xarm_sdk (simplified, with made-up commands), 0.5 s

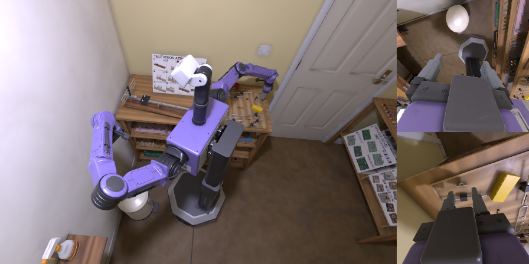R -152 -776 69, 1 1 -100, -29 96 1, 41. L 379 250 323, 0 0 -100, 0 -100 0, 94. Base. Camera -183 525 1233, 22 -51 -83, -88 -48 6
right.set_servo_cartesian([-151.9, -776.1, 68.7, 179.7, 0.6, -162.9])
right.set_gripper_position(374)
left.set_servo_cartesian([378.9, 250.0, 322.9, 179.8, 0.1, 0.0])
left.set_gripper_position(850)
base.move(0.0, 0.0, 0.0)

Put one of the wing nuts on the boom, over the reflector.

right.set_servo_cartesian([-159.2, -780.4, 57.5, 180.1, 0.3, -165.9])
left.set_servo_cartesian([380.0, 250.4, 322.4, 179.8, 0.2, 0.0])
base.move(-0.2, 0.0, 0.0)
